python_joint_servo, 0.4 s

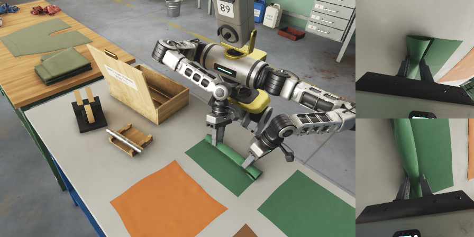R joints 113 -7 -102 98 -90 64 22, 358 155 23, 30 22 -93, 95 -11 28, 26. L joints 109 87 -102 123 -80 74 -63, 376 306 23, 24 -29 -93, 95 -11 28, 26. Torso joints 229. Base. Camera 1009 524 780, -56 -51 -66, -67 74 0
right.servo_j([1.968, -0.114, -1.782, 1.715, -1.574, 1.121, 0.380])
right.gripper.move(0.026)
left.servo_j([1.902, 1.524, -1.786, 2.154, -1.398, 1.289, -1.102])
left.gripper.move(0.026)
torso.move(0.229)
base.move(0.000, 0.000, 0.000)

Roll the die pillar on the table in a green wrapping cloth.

right.servo_j([1.951, -0.104, -1.765, 1.694, -1.528, 1.132, 0.340])
right.gripper.move(0.021)
left.servo_j([1.906, 1.496, -1.779, 2.132, -1.371, 1.334, -1.092])
left.gripper.move(0.021)
